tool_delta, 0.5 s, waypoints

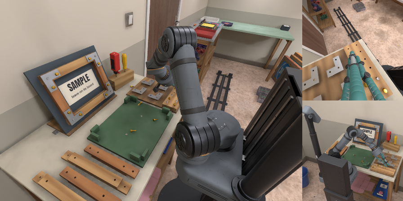R 186 514 819, 50 65 57, 87 -38 -32, 16. Base. Camera 582, 4 62 79, 100 -7 0

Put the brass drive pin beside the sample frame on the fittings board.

R490498512498501502498 B500500500
